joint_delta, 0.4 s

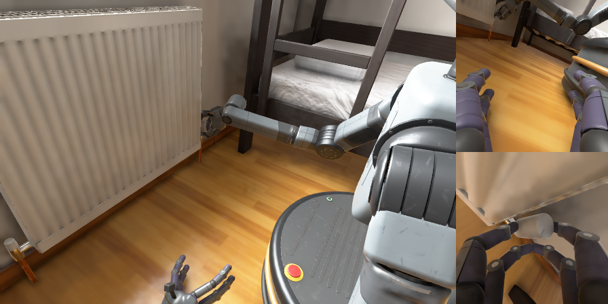R joints 29 20 -21 72 11 -53 50, 877 -344 218, 71 -7 -71, 58 -52 63, 49, tips 22 -33 175, 22 35 176, -22 7 169, -22 -7 169. L joints -11 24 6 79 112 -92 3, 434 209 92, 13 -99 -7, -92 -14 37, 151, tips 22 88 176, 22 -88 176, -22 -88 176, -22 88 176. Torso joints 44. Camera 157 585 862, 43 -71 -56, -83 -56 7

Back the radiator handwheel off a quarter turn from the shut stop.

R493476504495415493577485t499527491i500460485m500487493r500513493
